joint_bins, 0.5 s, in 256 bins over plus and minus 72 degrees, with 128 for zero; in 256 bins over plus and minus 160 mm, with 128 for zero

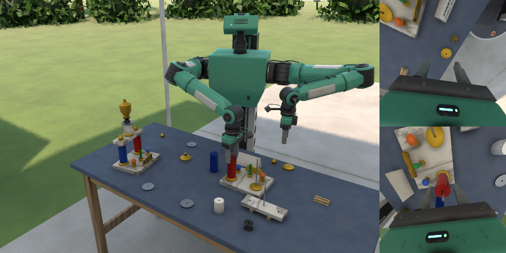R joints 102 -1 -115 70 -69 71 -7, 633 90 132, 0 0 -100, 95 -31 0, 54. L joints 111 65 -114 126 94 -81 -34, 455 303 173, 0 0 -100, -100 5 0, 60. Torso joints 539. Base. Camera 1886 343 869, -86 -31 -42, -33 95 -3

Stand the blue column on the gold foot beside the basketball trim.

136 132 133 129 132 137 125 126 128 128 128 128 128 128 128 139 128 128 128 128
